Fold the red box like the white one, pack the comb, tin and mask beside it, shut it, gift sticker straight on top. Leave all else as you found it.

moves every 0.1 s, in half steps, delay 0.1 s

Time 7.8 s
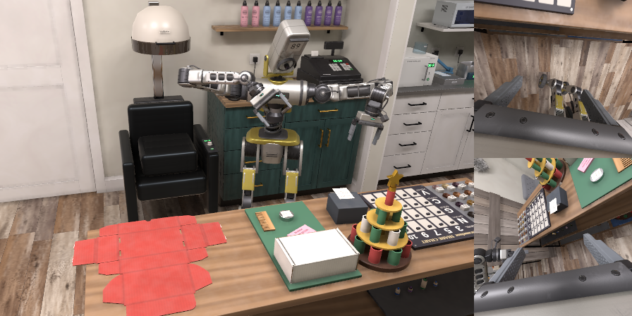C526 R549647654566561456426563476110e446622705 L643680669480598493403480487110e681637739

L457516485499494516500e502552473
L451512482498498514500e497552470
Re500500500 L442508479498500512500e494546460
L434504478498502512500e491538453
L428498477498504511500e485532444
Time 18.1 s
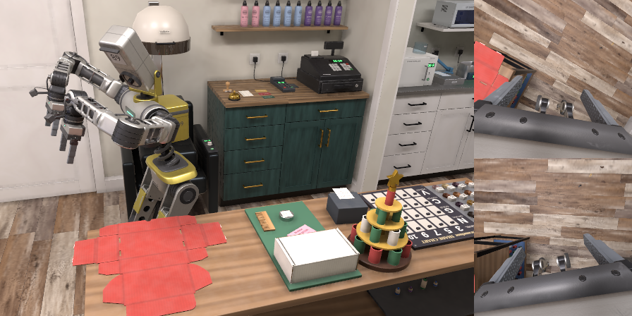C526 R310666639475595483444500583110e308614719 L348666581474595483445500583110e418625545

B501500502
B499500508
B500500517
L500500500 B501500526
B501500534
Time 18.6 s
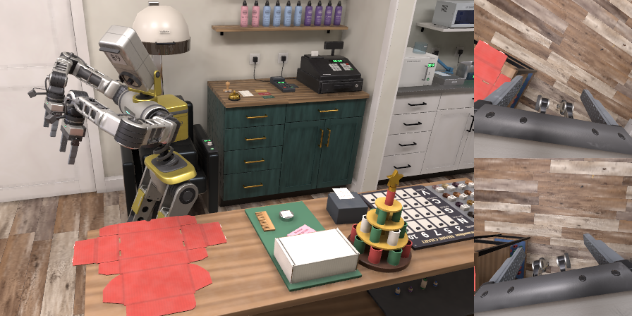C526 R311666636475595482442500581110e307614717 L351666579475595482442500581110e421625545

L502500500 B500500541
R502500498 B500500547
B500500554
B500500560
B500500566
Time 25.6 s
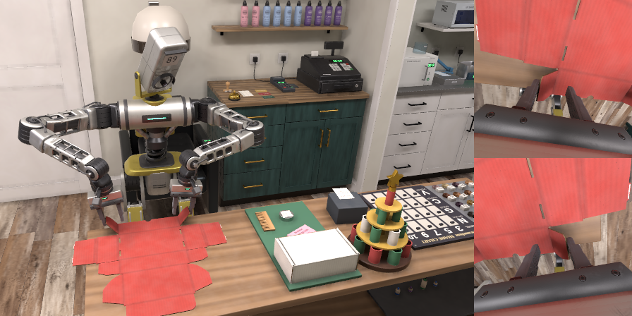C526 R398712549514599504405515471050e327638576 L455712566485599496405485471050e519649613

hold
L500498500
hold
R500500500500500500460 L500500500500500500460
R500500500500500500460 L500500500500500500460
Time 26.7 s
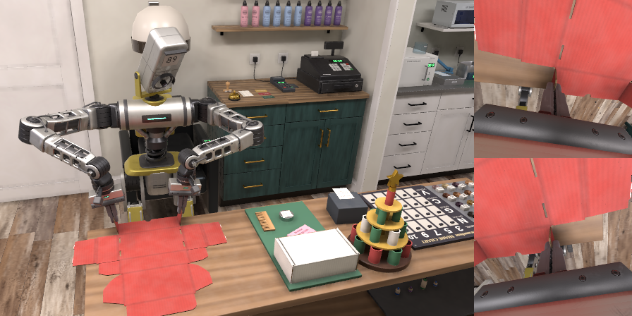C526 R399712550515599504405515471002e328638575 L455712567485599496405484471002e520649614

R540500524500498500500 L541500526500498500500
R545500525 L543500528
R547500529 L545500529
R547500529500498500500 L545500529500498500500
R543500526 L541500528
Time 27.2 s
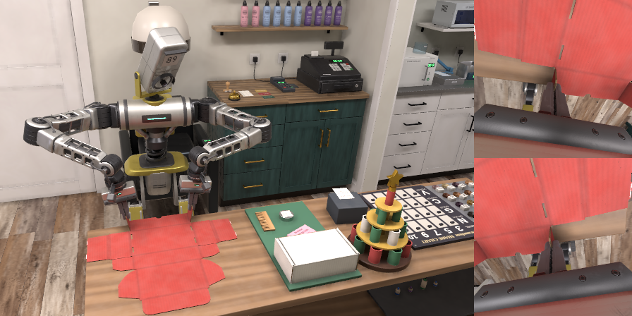C526 R410712556515599504406515471002e336638571 L466712574485599495406484470002e530649624

R534500521 L532500523e523492531
R518500513 L518500513
R507500505500500500540 L505500503500500498540
R500500500500498500540 L500500500500500500540
R500500498500498500531 L500500500500500500540
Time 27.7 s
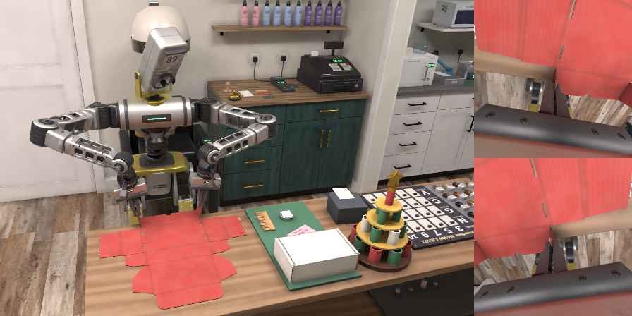C526 R416712560514599504406515470019e340638570 L472712578485599495406484470002e533648629

L500500500500498500519
hold
hold
R502500502502500498500 L498500498500500502500
R515494506506500485500e490502504 L485494494496500513500
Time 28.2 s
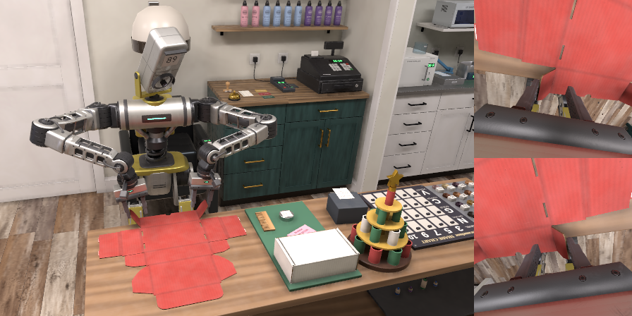C526 R416712560515599505406515469050e340638570 L472712578485599495406484469050e533648629

R530488509508500474500 L470488491492500526500
R536484510509500470500 L464486490491500530500
R536486510509500470500 L464486490490500528500
R532492509508502472500 L468492489490500528500
R530498511508500472500 L470498491490500528500
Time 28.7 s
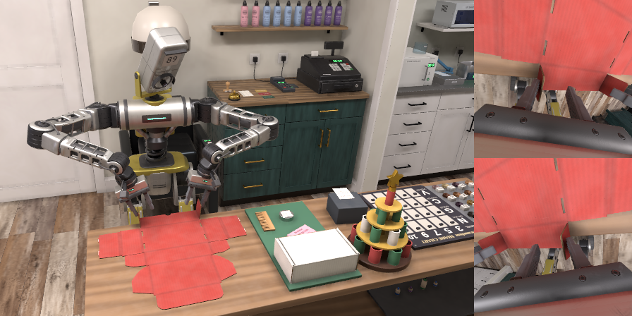C526 R423709562535593511411536471050e336641571 L465709576466593489411464471050e535651632

R530506509510500472500 L472506490490500528500
R528512508510500474500 L472512490492500528500
R517510503505500483500 L483510493495500517500
R504498499 L498496498
R489460492500500500500 L516460499500500500500
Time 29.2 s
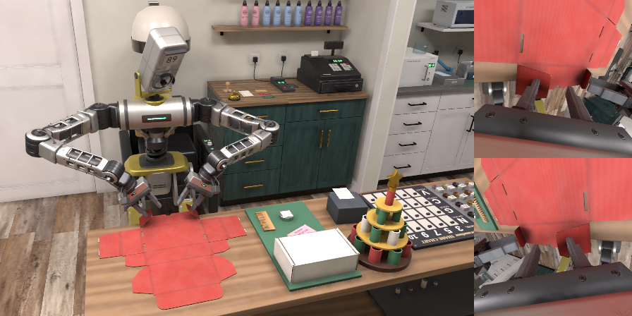C526 R430710564555582518422557475050e332649572 L458710573445582482422443475050e537658636

R476430475499500504500 L533430493501500496500
R471442442494500515500e506460499 L556442469506500485500
R474474411492500526500e536462486 L572474444508500474500e483464468
R479496396491500530500 L580496429509502470500e474468451
R479506394491500532500 L579506425511500470500
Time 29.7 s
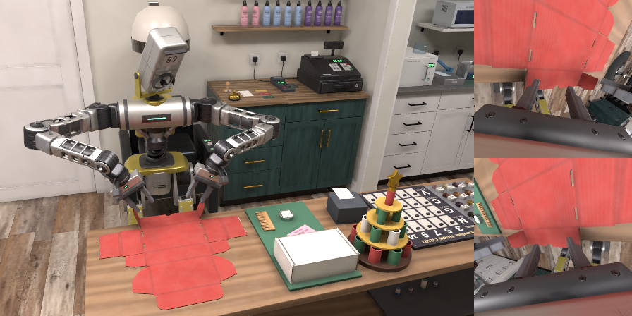C526 R424699550544589514415546473050e337641571 L471699565457589486415454473050e535649631

R481516394491500532500 L575516423511500470500
R485526395489500530500 L573526422509500468500
R490540398489500530500 L569540422509500466500
R495548402489500530500e609518485 L561550426509500468500
R497564417492500526500e606534493 L551564435506500477500
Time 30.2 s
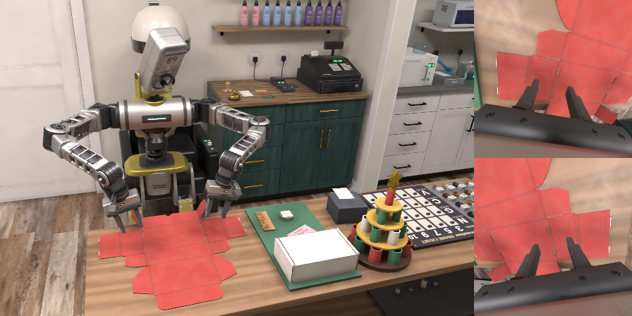C526 R420705522517598506406518470050e361642565 L491705544483598495406483470050e520648614

R498570436495500517500e591546500 L539570449503500483500
R498550464 L522548472
R500518486496500503500 L507520491499500496500
hold
L500502500
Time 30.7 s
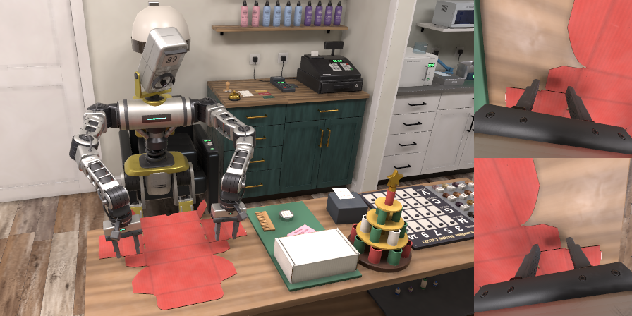C526 R420716510507600503405507469050e374649566 L498716536493600498405493469050e511653608

hold
hold
R504514499 L497512496
R508528497500500498500 L495526493498500502500
R510534496502500498500 L492532489
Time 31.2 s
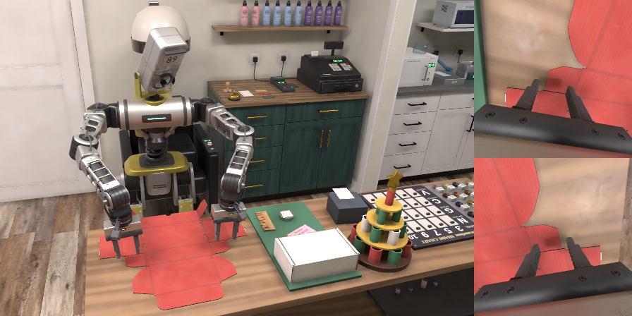C526 R420717510507600502405507469050e374649566 L498717535493600498405493469050e511653607

R508530499502500498500 L493528491
R515518504 L487518492500500502500
R519508505500500498500 L481508493
R519508505 L481508493
R515506504501500496500 L485506494499502504500
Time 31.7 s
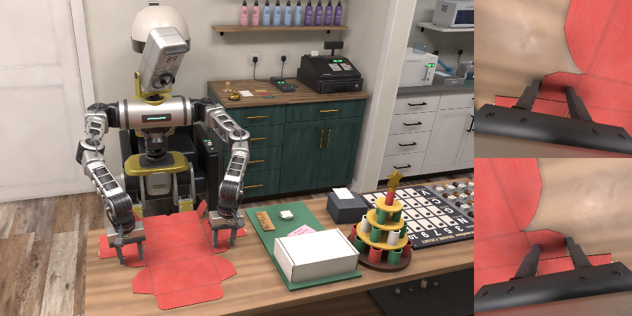C526 R423722510507600502405508469051e379654567 L495722533493600498405492469051e506656605

R513492504501500494500 L487492496
R513476504503500491500 L487476496497502509500
R517462505503500491500 L483462495
R524460510503498491500 L477458494496500511500
R528464512504498489500 L470462493496500513500e504480499
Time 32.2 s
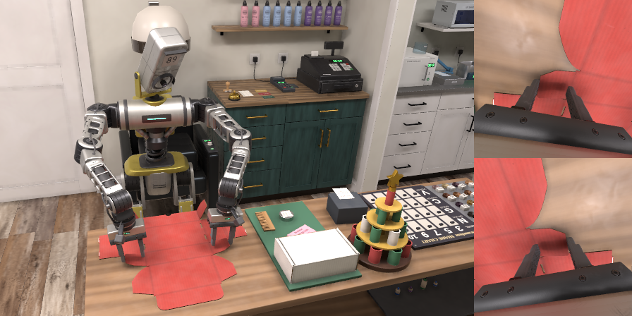C526 R424717510510599503405511470051e377651566 L494717533490599497405489469052e508654606

R526472510504500487500 L473470494498502512500
R502492502 L496492501497502509500
R477518494 L524516508
R472542492 L530540509
R485550496502500498500 L515550506
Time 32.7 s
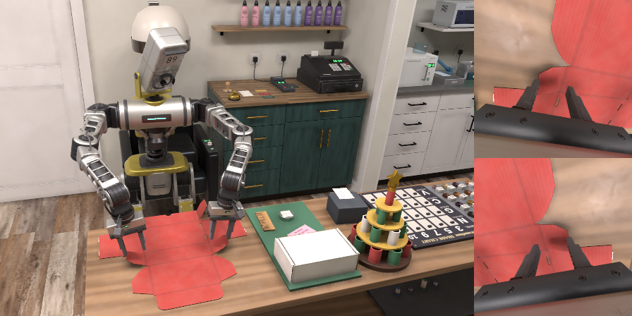C526 R425714511516599505406516470050e374650566 L494714533484599495406483470050e510653607

R506534501 L491536497
R521508507e518500501 L479510493
R526484508e514484502 L474484492
R528470510 L472470492
R538462512 L462462490
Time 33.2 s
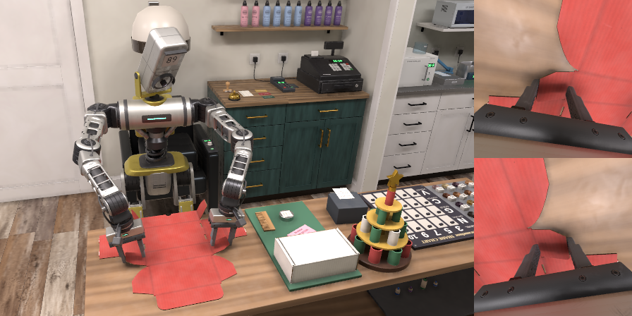C526 R425719511516599505406516470051e376651566 L493719532485599495406484469052e509655606

R545462515501498496500 L455462487499502504500
R547472517504498487500 L453470485496500515500
R541478514506500477500 L459478486494500523500
R538484512510500472500 L462484488492500528500
R534488511509500470500 L466486489490500528500e513506508
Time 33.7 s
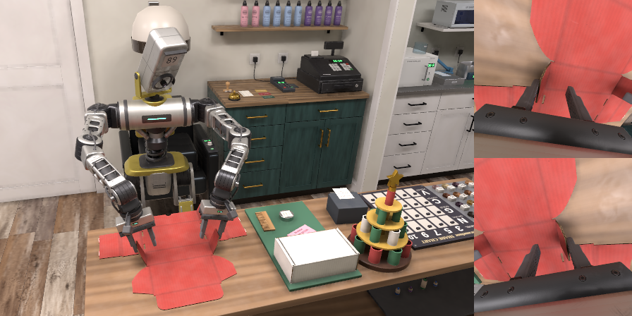C526 R436710514527596508409528470050e377650566 L483710529473596492409472471050e507654605

R532492509509500470500 L470492489491500530500
R530496509510500472500 L472498490491500530500
R530506509510500472500 L470506491490500528500
R528512508508500474500 L472510492492500526500
R515510504503500483500 L483510495495500517500
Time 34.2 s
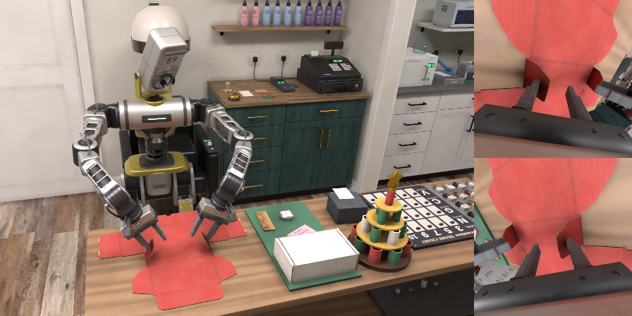C526 R444710517551585516419553474050e374656566 L474710526449585484419447474050e509659607

R505500503 L496500501499500504500
R490468514500500502500 L521470517501500496500
R482444529499500506460e442456493 L544444536503500491520
R480454554496500513460e428448495 L559454555505500481500
R484482579495500517461 L564482571509500470500e559462543
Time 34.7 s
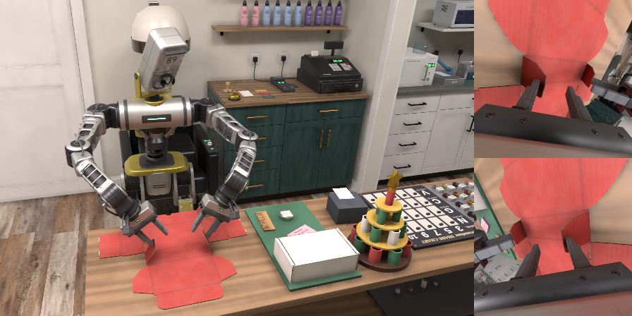C526 R443704520553583517421556474039e367653565 L478704530448584483420445474055e515657611

R483510588495500521500 L567500580513500466500
R485522587494500523500 L568506582513500466500
R490554564493498521500 L568528582513500466500
R494578529497498517500 L566544575513500466500
R497564509500500510500 L561560567511500470500
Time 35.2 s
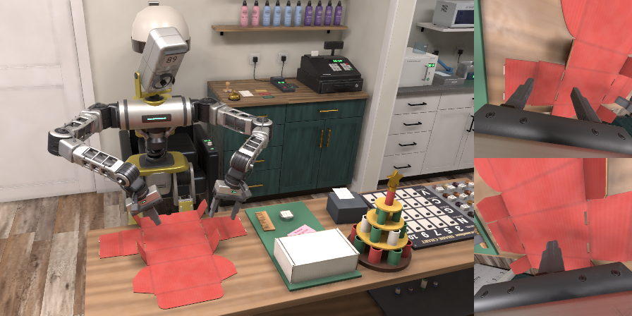C526 R440708541537592511412538471000e356644566 L495704551476597492408475470070e530650624

R500526502 L556568560508500476500
L537548541504500487500
R500500500 L515518516
hold
hold
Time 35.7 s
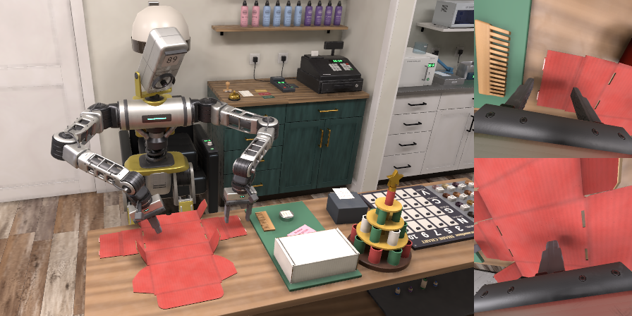C526 R439716542533594511411534471000e358648565 L507717563493600498405493469070e535652632

hold
hold
R500516500 L498512500
R500534500 L496524503
R500542500 L497530505e500504500
R500538500e504514501 L494526503
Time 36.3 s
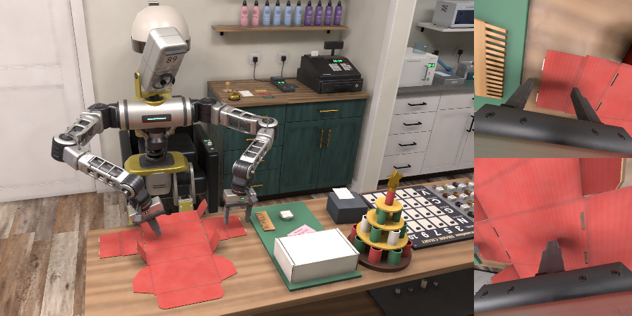C526 R439721542533594511411534471000e358651565 L507720564493600498405493469070e535653632

R500524500 L483514497e492506487
L474508490e489508483
L478508491
L483504493
L487484494499502506500
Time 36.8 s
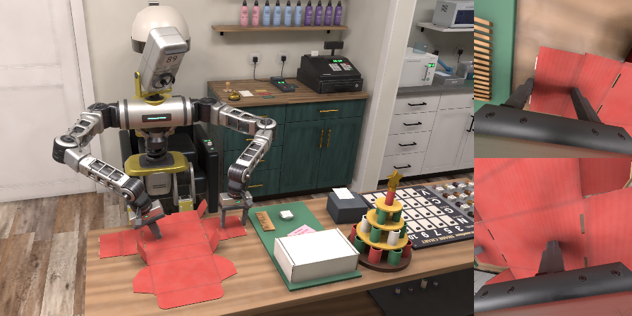C526 R439722542533594510411535471000e359651565 L503722563495600498405494469071e533653629

L483460493498502511500
L474444490496500513500
L464444488496500513500
L457450485496502513500
L459462486496502513500
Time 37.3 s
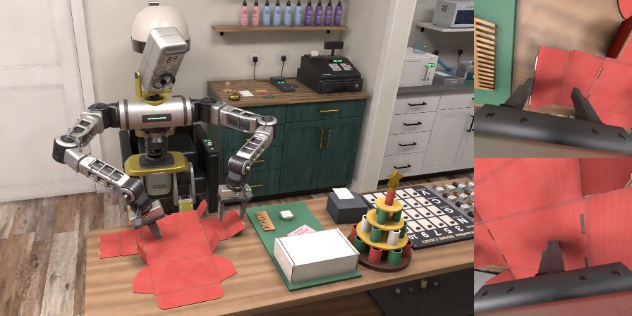C526 R439722541533594510411534471000e358651565 L501712562490599496406489469072e534650630

L495486497498502511500
L538512510
L549534515
L536550510
L516556501e503512508
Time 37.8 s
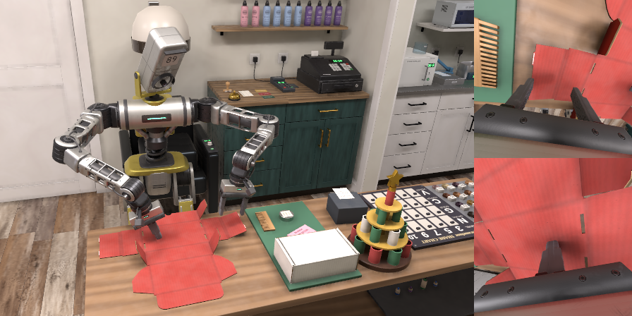C526 R439722541533594510411535471000e358651565 L503711563484599495406483470070e536651633

L499548496498500502500e497514496
L478510491496500513500e500510502
L464478488494500525500e503504506
L457476483491500530500
L442492479489500532500
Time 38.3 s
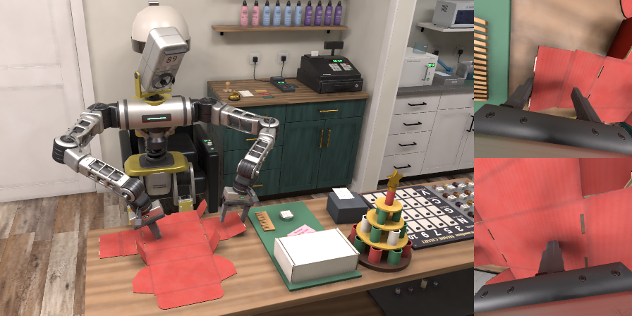C526 R439722541533594510411534471000e358651565 L501716563473596491409472470072e537654636

L440510479491500530500
L451510483494500523500
L468482487495500519500
L476454490495500517500
L472440488496500511500
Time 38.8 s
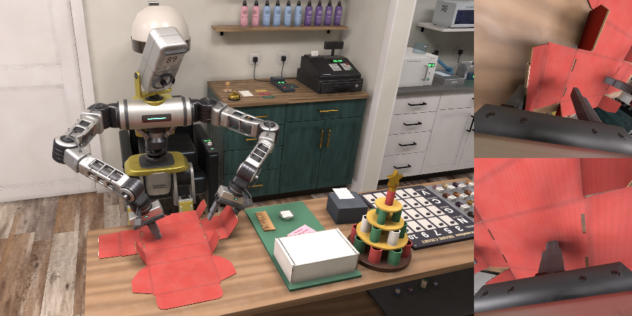C526 R439722541533594510411534471000e358651565 L489714559454588485417452473070e536658635

L459440484
L440450479e482478464
L427464475e475480455
L425486473e470490454
L429506475500500502500e469500456
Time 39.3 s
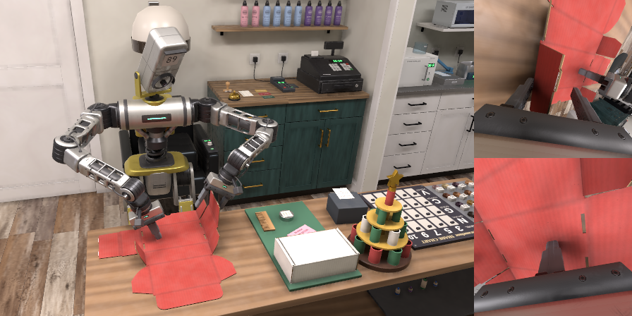C526 R439722541533594510411534471000e358651565 L477700555450585484419448474070e533653629

L440520477
L451532482
L472528488
L491506493
L502464498
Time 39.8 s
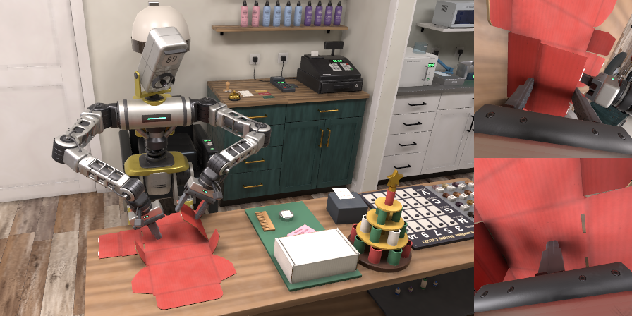C526 R439722541533594510411534471000e358651565 L462703550450585484419447474070e526655621

L502422498
L500404498
L500412498500502500500e495456495
L493450495495514497500
R502516502 L487492494491528491500
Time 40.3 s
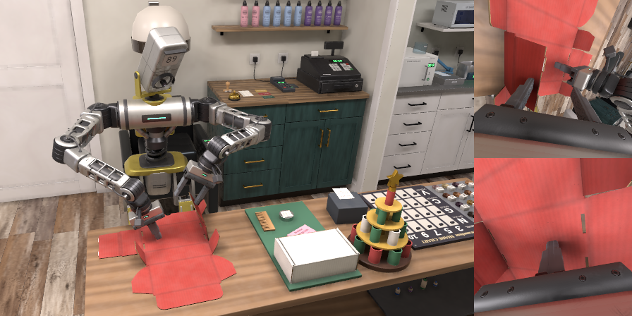C526 R439722541533594510411534471000e358651565 L462685550450585484419447474070e526647620

R502492502 L489516494490534489500
R498464502500500502500 L491522495488534490500
R481440495497500505500 L496522499488534490500
R458436488496500511540e478450503 L496520503488536490460
R432464480496500515540 L498522500488534490460
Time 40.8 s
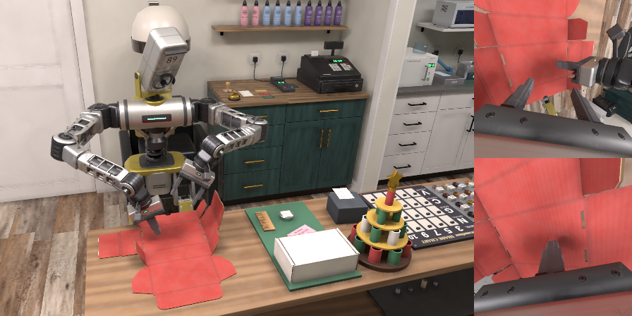C526 R437715541531595509410532471000e357647565 L459687549454588489411454504070e522647616

R415490473496500515540 L500526500488534490460
R407504472496500515540 L500524500488534490470
R407504472496498513540 L500522500488534490500
R404506471496498515540e456492513 L502524502488534490500e493500491
R407510472496500515531e463490512 L502524502488534490500
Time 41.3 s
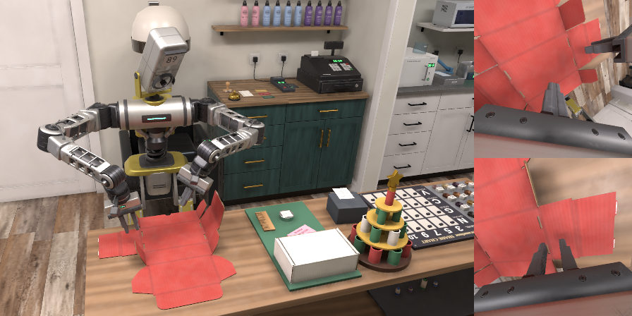C526 R415711534518598506407519470039e345642568 L459692549459591494415464538000e520649614

R419524476494500515500 L502522500488534490500
R434538480496500513500 L502522500490534489500
R462530488497500509500 L502524500488534490500
L502524500488534490500
L502522502488534490500
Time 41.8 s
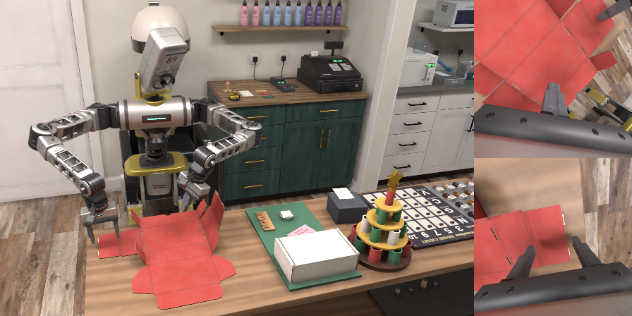C526 R396717528507600502405507469070e338642570 L460699549468595496431479569000e517651612

L502522500488532490500
L502522500488534490500
L502522500489534492500
L502522500489534492500e498500498
L502528500488532490500
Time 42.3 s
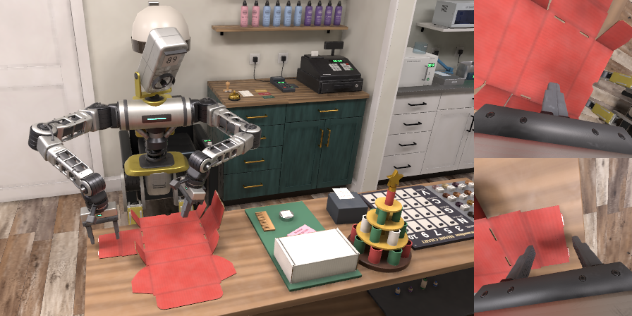C526 R396717528507600502405507469070e338642570 L460705549475597495455493589000e516652611

L502548500493522491500
L500568500495512497500
L500550500
L502518500500502500500
hold
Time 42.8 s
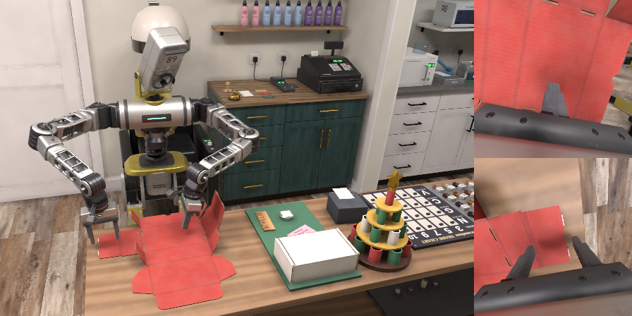C526 R396717528507600502405507469070e338642570 L460717549478597493469500595000e515657611

hold
R500512500 L500514500
R500524500 L500530500
R500530500 L500538500
R502526500 L498534500
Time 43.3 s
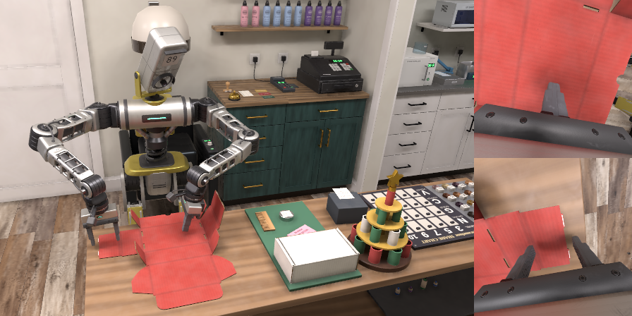C526 R396719529507600502405507469070e338643570 L461720549478597493469500595000e515658611

R515516504 L498526500
R527510506
R527508506
R519504503
R514486502503500493500
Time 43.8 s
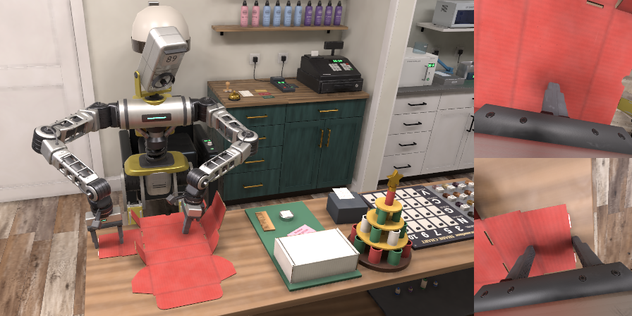C526 R399722529505600501405505469071e341645569 L461722549479597493469500595000e515660611

R517462503504500489500
R528444508504498487500
R536442510504498485500e496478503
R545450513506498485500e502478502
R542464512506498487500
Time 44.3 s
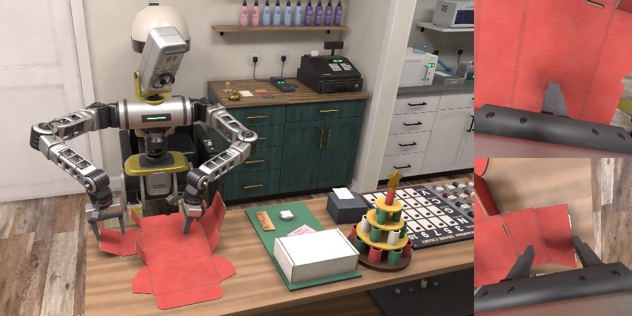C526 R401712530511599503405511470072e339641570 L461722549479597493469500595000e514660611

R506488501
R464512488
R452536481
R465550485
R487556492
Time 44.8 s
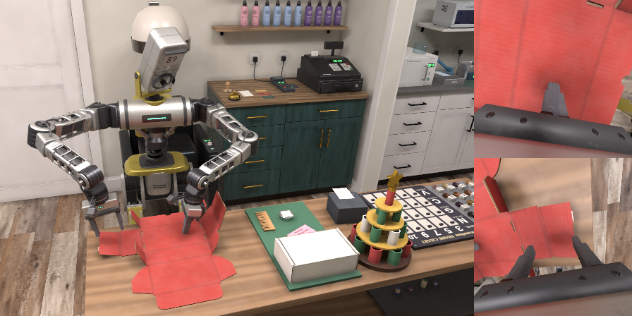C526 R399711530516599505406517469070e336642571 L461722549479597493469500595000e515660611

R502546498500502498500
R523512504504500487500
R538478510508500474500e490504504
R544476511509500470500e490508504
R559494517511498468500e498518500
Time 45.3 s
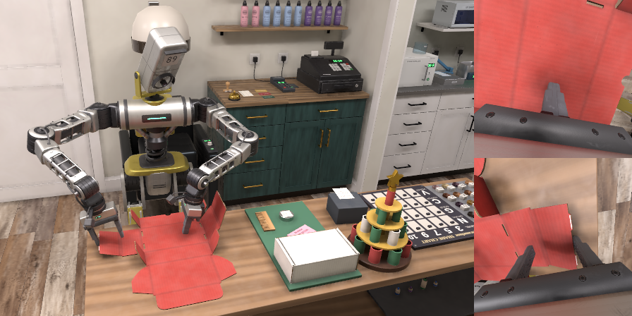C526 R400717530525597507408526471072e334646571 L461722549479597493469500595000e514660611

R562510519510498472500e506524497
R553510516508500476500 Le495504497
R536482510507500479500
R525456506507500481500
R529440506
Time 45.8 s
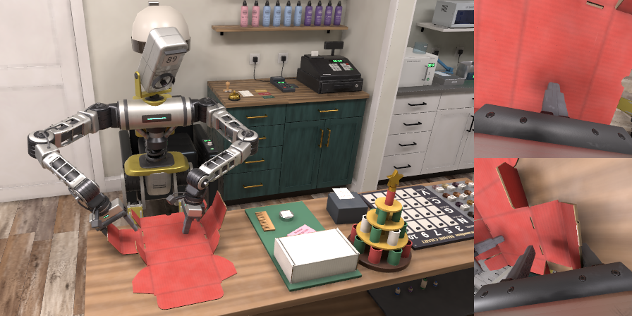C526 R413714534546588515417548473070e334650571 L461722549479597493469500595000e515659611

R544440511
R564450518
R574464521
R574486521e544488485
R570504519e544490487
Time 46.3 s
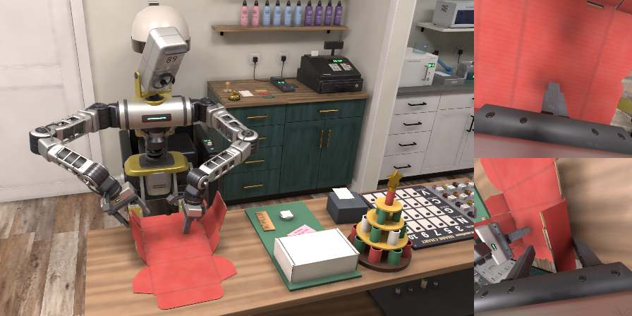C526 R425700538550585516419552474070e339646570 L461722549479597493469500595000e515659611

R561522517
R553532514
R529530506
R510506500
R495464495
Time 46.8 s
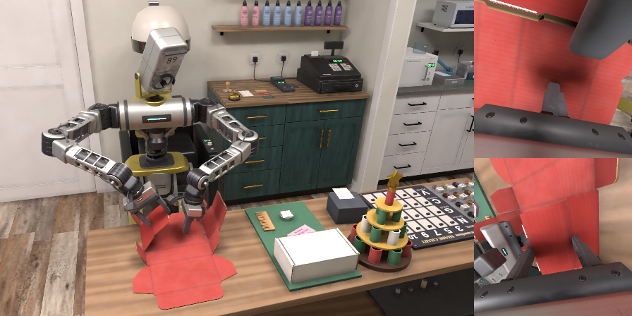C526 R440703543550585516419552474070e349646567 L461722549479597493469500595000e515659611

R491424493
R489406494e491454506
R489410496500498500500e491454507 L498522500
R485448510490488502500 L498500500
R482490527480476503500 L498480498
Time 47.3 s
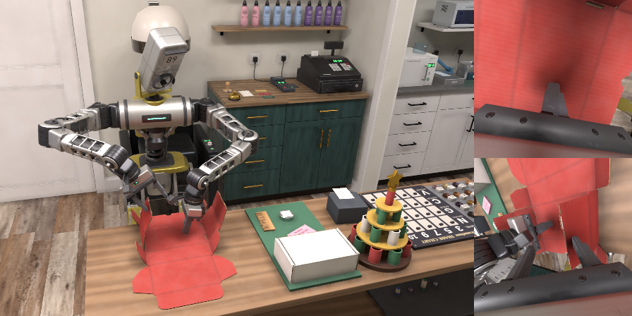C526 R438685543550585516419553473070e347637568 L461722549479597493469500595000e515659611

R480508538477472506500 L500474486499500504500
R480508540477472506500 L506484473497500505500
R480510538476472504500 L509498466497500507500
R480512538476470504505 L507502467499500506500
R480510540477470506500 L505500481
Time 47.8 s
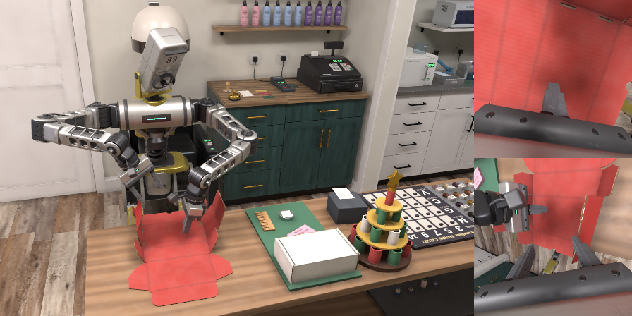C526 R432684552543590508429539441070e339634571 L462718543475596492469500595000e512659609

R482510537477472506500e480484511 L501500494
R482510537477472506500
R482510537477472506500
R482512537478472503500
R484512537476472504500
